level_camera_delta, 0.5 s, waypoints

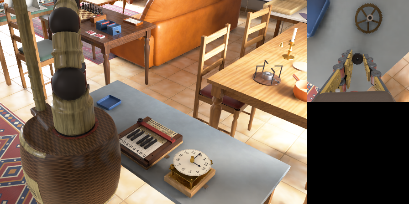R -386 1045 1524, 0 100 1, -1 1 -100, 25. Base. Camera 1095, 1 54 84, 100 -2 0

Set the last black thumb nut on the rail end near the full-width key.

R591441450500487500475 B500500500
